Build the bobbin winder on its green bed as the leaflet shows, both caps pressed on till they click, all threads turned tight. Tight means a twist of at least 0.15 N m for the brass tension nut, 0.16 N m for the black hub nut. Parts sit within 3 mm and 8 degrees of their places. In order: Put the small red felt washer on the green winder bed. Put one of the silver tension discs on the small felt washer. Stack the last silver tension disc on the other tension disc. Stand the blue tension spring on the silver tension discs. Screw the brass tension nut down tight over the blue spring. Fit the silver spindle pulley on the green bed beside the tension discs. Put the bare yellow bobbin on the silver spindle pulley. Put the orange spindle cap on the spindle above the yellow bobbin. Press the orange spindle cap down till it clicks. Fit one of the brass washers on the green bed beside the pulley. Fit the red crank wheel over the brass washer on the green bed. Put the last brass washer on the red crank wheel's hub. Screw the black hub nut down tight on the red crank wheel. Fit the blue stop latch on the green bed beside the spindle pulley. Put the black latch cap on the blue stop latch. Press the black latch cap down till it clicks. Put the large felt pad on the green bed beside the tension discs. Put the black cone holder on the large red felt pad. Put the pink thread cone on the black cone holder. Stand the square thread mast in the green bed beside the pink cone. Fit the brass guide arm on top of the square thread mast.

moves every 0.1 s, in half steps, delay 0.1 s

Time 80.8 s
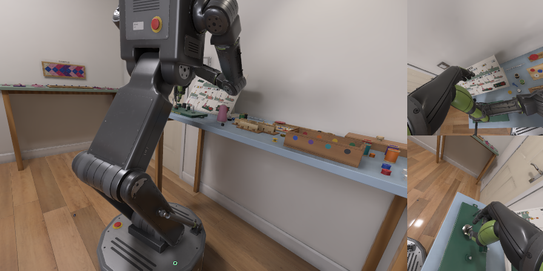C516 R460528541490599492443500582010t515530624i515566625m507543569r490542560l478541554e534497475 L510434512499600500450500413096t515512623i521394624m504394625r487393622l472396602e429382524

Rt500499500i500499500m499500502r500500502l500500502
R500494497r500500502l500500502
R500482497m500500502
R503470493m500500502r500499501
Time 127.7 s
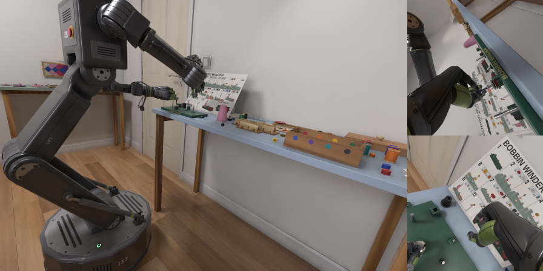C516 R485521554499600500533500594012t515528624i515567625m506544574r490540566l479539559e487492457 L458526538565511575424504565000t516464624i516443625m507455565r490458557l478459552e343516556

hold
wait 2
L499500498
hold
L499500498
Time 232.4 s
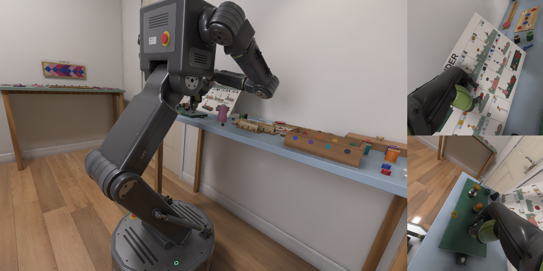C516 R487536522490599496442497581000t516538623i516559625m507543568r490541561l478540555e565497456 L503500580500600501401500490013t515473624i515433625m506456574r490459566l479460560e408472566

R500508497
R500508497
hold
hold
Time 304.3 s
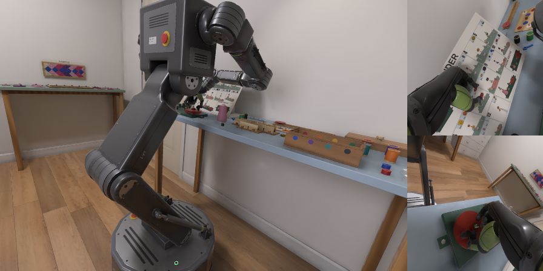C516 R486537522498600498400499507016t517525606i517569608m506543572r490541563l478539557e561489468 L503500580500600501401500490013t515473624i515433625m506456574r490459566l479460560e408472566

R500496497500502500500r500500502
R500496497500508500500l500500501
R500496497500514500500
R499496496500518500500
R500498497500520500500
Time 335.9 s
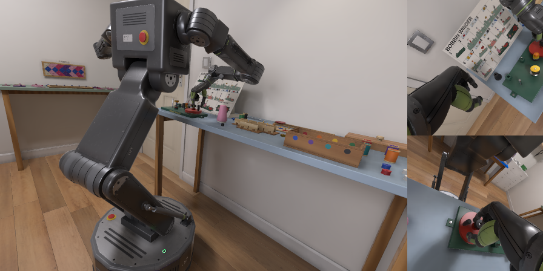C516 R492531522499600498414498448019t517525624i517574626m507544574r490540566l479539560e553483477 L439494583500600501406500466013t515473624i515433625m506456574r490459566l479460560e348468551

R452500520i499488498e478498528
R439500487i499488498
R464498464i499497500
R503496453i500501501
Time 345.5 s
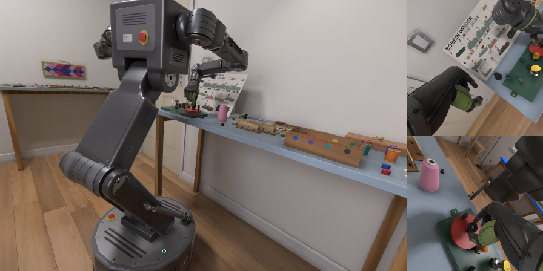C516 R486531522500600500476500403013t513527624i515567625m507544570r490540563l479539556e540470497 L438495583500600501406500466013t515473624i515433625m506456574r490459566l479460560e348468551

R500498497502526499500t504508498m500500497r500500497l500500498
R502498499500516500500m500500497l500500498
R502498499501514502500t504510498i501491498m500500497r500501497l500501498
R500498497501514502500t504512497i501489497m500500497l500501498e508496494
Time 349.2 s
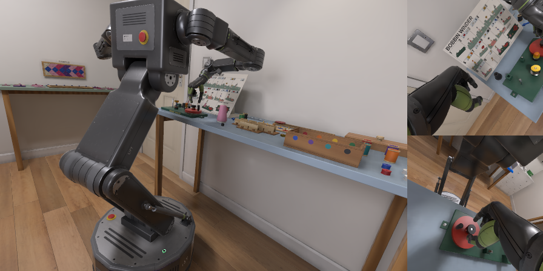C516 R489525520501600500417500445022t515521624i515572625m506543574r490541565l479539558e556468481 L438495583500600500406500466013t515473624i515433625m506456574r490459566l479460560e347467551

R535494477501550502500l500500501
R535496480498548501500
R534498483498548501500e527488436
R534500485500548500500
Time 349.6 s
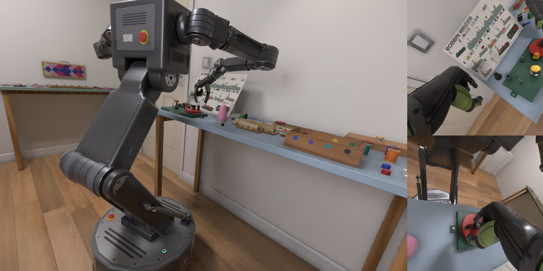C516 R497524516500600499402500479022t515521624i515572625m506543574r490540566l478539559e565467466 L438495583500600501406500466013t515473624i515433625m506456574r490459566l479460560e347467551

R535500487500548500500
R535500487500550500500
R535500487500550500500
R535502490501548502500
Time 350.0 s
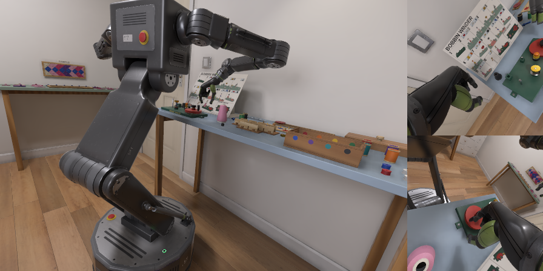C516 R505524514500600498401501517022t515521624i515572625m506543574r490540566l478539559e569465451 L438495583500600501406500466013t515473624i515433625m506456574r490459566l479460560e347468551

R533502491501548502500
R533502494500548500500
R534502495500548500500e503484456
R534502495500548500500
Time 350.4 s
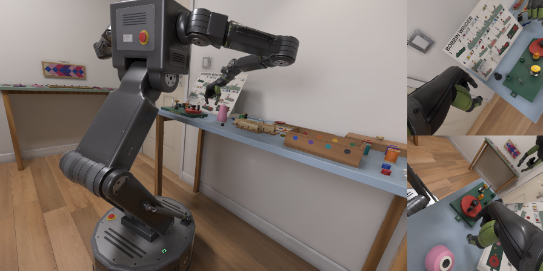C516 R512525512499600498414500552022t515521624i515572625m506543574r490540566l478539559e571464438 L438495583500600501406500466013t515473624i515433625m506456574r490459566l479460560e347468551

R533500498500548500500
R530502498498548501500
R532504499500550500500
R533504501500550500500
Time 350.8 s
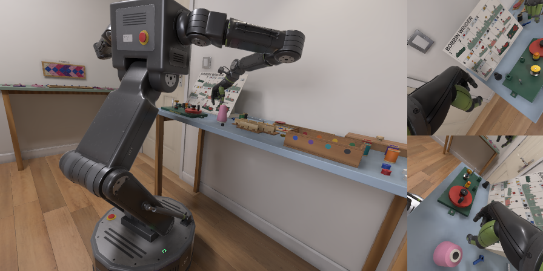C516 R520526512498600497439501579022t515521624i515572625m506543574r490540566l478539559e571461430 L438495583500600501406500466013t515473624i515433625m506456574r490459566l479460560e348468551

R532502504501548502500
R532502504501548502500
R534504505500550500500
R533506508500550500500
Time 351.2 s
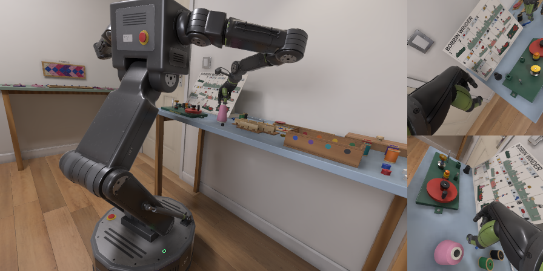C516 R527527513497600499472500596022t515521624i515572625m506543574r490540566l478539559e570462425 L438495583500600501406500466013t515473624i515433625m506456574r490459566l479460560e348468551

R531506509500550500500
R531506509500550500500
R533508511500548500500
R532510514500548500500
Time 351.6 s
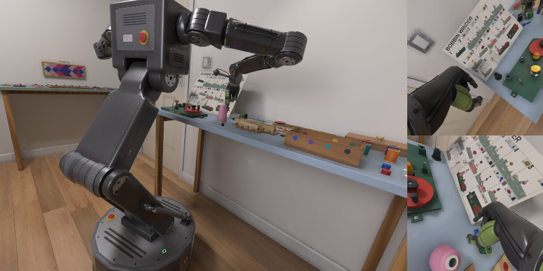C516 R534529516496600499510501599022t515521624i515572625m506543574r490540566l478539559e570464425 L439495583500600501406500466013t515473624i515433625m506456574r490459566l479460560e348468551

R529514513500550500500e501514529
R531516515502550499500e500514534
R531520515502550499500
R527526513500546500500
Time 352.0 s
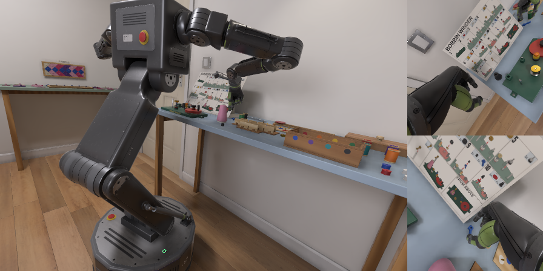C516 R542532519496600501546501589022t515521624i515572625m506543574r490540566l478539559e570468431 L439495583500600501406500466013t515473624i515433625m506456574r490459566l479460560e348468551

R517530510500538500500
R508528504500530500500
R503516500500516500500
R502506499
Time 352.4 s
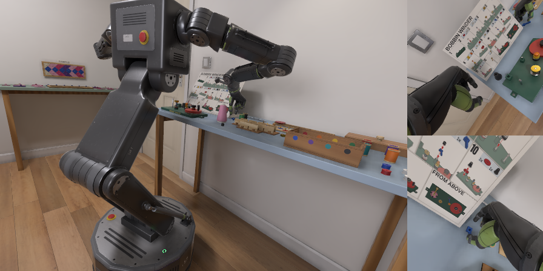C516 R545538522496600502568501573022t515521624i515572625m506543574r490540566l478539559e569473437 L439495583500600501406500466013t515473624i515433625m506456574r490459566l479460560e347468551

R499500498
hold
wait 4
R499498498
hold
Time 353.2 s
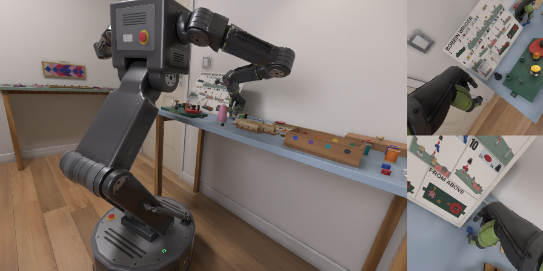C516 R546539522496600502571502570022t515521624i515572625m506543574r490540566l478539559e569474438 L438495583500600501406500466013t515473624i515433625m506456574r490459566l479460560e347468551

hold
Rt500505500i500496500
R499502498
R499506498502500499500t500505500i500495500
R499508498t500503499
R500508497t501509498i501491498m500500498r500500498l501500499
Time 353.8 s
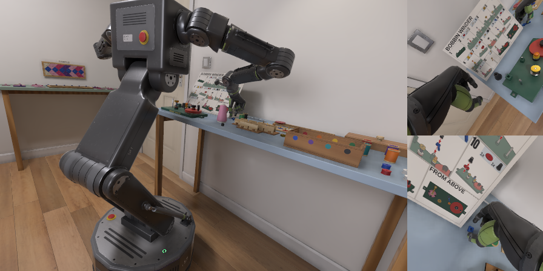C516 R545541522496600503571501570014t515526624i515568625m506543574r490540566l478539559e568475438 L438495583500600501406500466013t515473624i515433625m506456574r490459566l479460560e347468551

R500506497t500504499i500496499m500501500r500501500l501500500
R499506498t501507498i501493498m500500498r500501498l500500498
R499508498t499495501i499504501m500500501r500500501l500500501
R500508497
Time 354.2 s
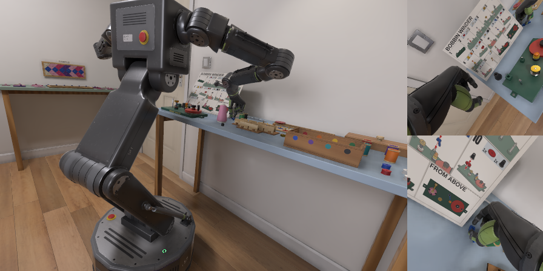C516 R545542522496600503571501570004t516533622i516561624m506544572r490541565l479539558e568476438 L438495583500600501406500466013t515473624i515433625m506456574r490459566l479460560e347468551

R502504499m500500502
R500502500t500498501
R499502498
R499504498
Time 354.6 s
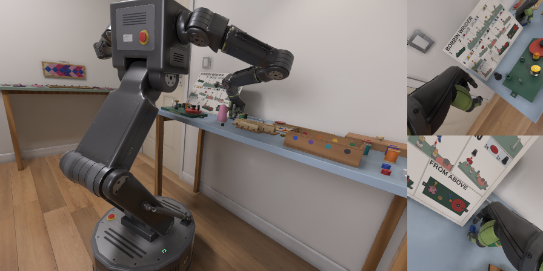C516 R546544522496600503571501570013t515527624i515566625m506544574r490540566l479539560e568476438 L438495583500600501406500466013t515473624i515433625m506456574r490459566l479460560e347468551

R499504498
R499498498
hold
hold
hold
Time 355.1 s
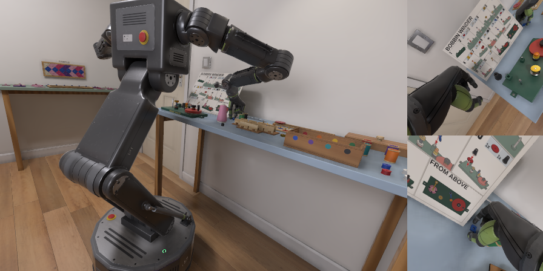C516 R545544522496600503571501570013t515527625i515566625m506544574r490540566l479539560e568476438 L438495583500600501406500466013t515473624i515433625m506456574r490459566l479460560e348468551

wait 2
Rt501505500i500498500
Rt500506500i500496500
Rt500506500
Rt500505500i500496500
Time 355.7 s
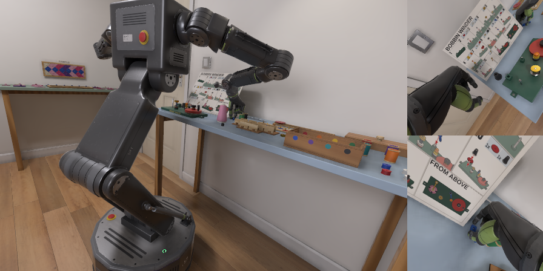C516 R545544522496600503571501570007t515531625i515564625m506544574r490540566l479539560e568476438 L438495583500600501406500466013t515473624i515433625m506456574r490459566l479460560e347468551

Rt500505499i500496500
Rt500506499i500496500
Rt500504499i500497499
Rt501508497i501493497m500500497r500500498l500500498
Rt501512496i502489496r500500497
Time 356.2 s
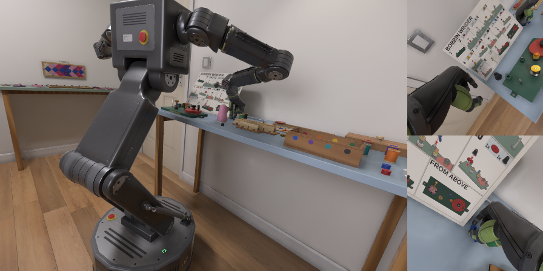C516 R546544522496600503571501570003t515534625i515562626m506544574r490540566l479539560e568476438 L438495583500600501406500466013t515473624i515433625m506456574r490459566l479460560e347468551

Rm500500497r500500497l501500497
Rm500500497r500500497
Rm500500497r500500497l501501498
Rm500500497r500500497l500500498
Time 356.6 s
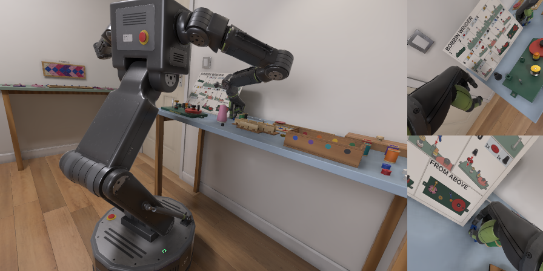C516 R546544522496600503571501570002t515535624i516561625m506544570r490540562l479540556e568476438 L438495583500600501406500466013t515473624i515433625m506456574r490459566l479460560e347468551

R500498497
R500488497m500500497r500500497l500500498
R499472498
R494452502t501506498i501495499m500500497r500501498l500501498
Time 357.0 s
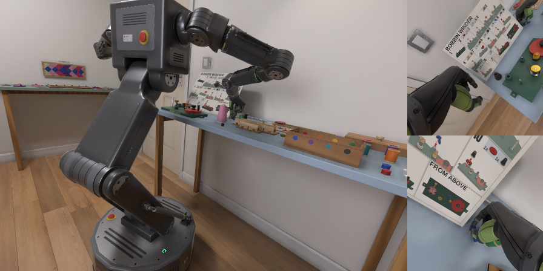C516 R546542522496600503571501570000t515542622i517554623m507544567r490540559l479540554e568476438 L438495583500600501406500466013t515473624i515433625m506456574r490459566l479460560e347468551

R486434505m500501497
R459430512t500495502i499505502m500500504r500500504l500499503
R458454513t499498502i499501502m500499510r500500508l500498507
R477482506
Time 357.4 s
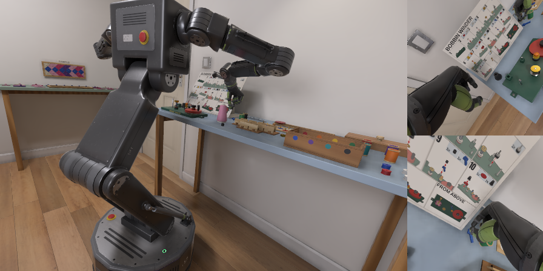C516 R540529524496600503571500570000t516540623i516557625m507544567r491540560l479540554e569473441 L439495583500600501406500466013t515473624i515433625m506456574r490459566l479460560e347468551

R496496501t500503501i500496501
Rt500504500i501495500
Rt500502500
Rt500507498i501491497m500500499r499500499l501501499
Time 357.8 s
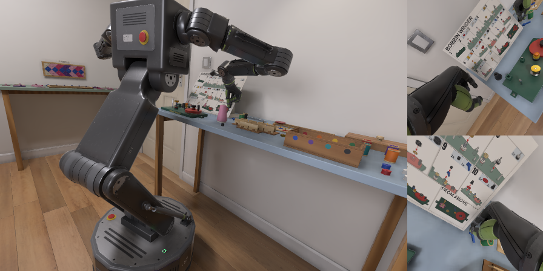C516 R539529524497600502571501570000t515542625i516554626m507543574r491541566l478539559e569473443 L438495583500600501406500466013t515473624i515433625m506456574r490459566l479460560e347468551

Ri501492497m500500497r499500497l501500497
Rt501505498i501494498r500500497l501500497
Rm500500497r500500497l500500498
Rm500500497r500501498l500501498
R505500494499502498500t500503499i500496499l500501499
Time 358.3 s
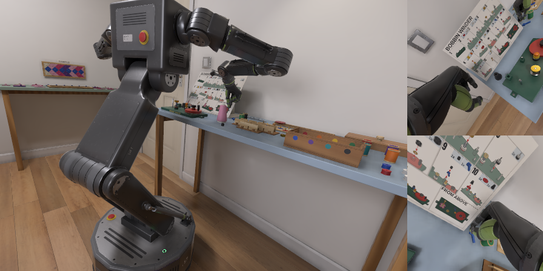C516 R539529524496600502571501570000t515542624i516553626m507543571r490540562l479539556e569473443 L438495583500600501406500466013t515473624i515433625m506456574r490459566l479460560e347468551

R517502485493506493500t500495500i500504500m500500501r500500501l500500501
R525506477489508491500t500486500i499516501m500500504r500499503l500499503
R530506476489508491500t500483500i498519501m499500505r500499505
R525504480491508491500t500488500i499512499m500500502r500500502
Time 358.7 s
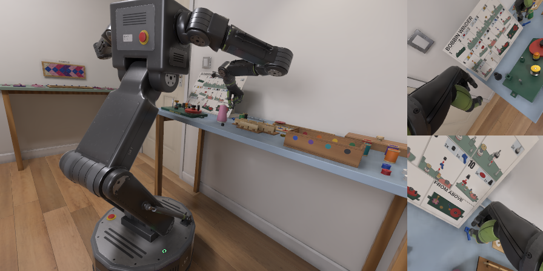C516 R543530521501600497574501567005t515533624i516562627m507543572r490540564l478539558e569473443 L438495583500600501406500466013t515473624i515433625m506456574r490459566l479460560e347468551

R512502489m500500501r500500502l501500502
Ri500500499
R499498498499500498500l500500501
hold
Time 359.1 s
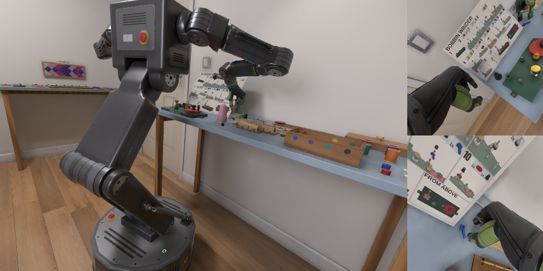C516 R546531519504600494576501565017t515525624i515569625m506543574r490540566l479539560e569473442 L438495583500600501406500466013t515473624i515433625m506456574r490459566l479460560e347468551

hold
Rt500499500i500501500
Rt500492502i499509502
Rt500480502i499521502
Rt500472500i500530499
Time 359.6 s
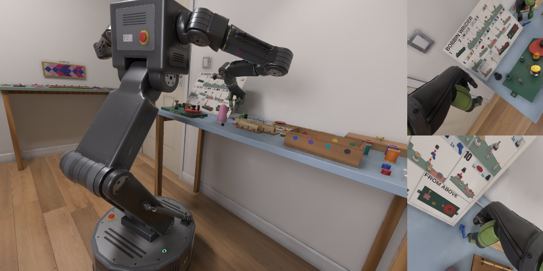C516 R546530519505600493576501565021t515522625i515572626m506543574r490540566l478539560e569473443 L438495583500600501406500466013t515473624i515433625m506456574r490459566l479460560e347468551

Rt500473497i501525496
hold
Rt500492498
hold
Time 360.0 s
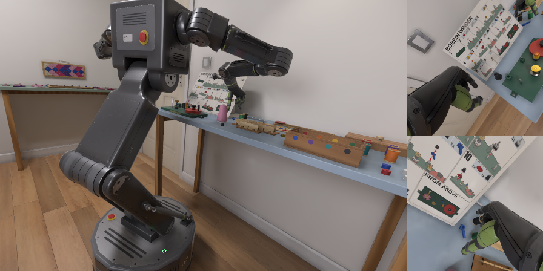C516 R545530519505600493576501565067t515491624i515602625m506543574r490540566l478539560e569473443 L438495583500600501406500466013t515473624i515433625m506456574r490459566l479460560e347468551

hold
R502500499t500511501i500489501
R500504500i500488501
R500506500t500512500i500488498
R500506500t500510495i499490489
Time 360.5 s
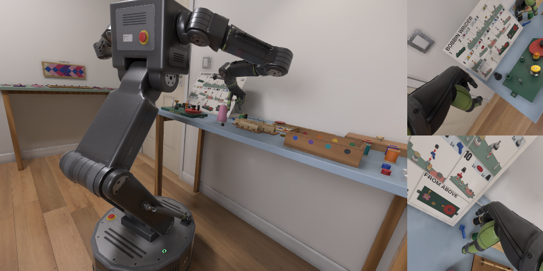C516 R546531519505600493576501565056t515497624i515593626m506543574r490540566l478539560e569473443 L438495583500600501406500466013t515473624i515433625m506456574r490459566l479460560e347468551

R500506500t500511489i500488483
R500506500t501512484i501490486
R502506499t501510487i502490493
R502508499t501512493i501490498
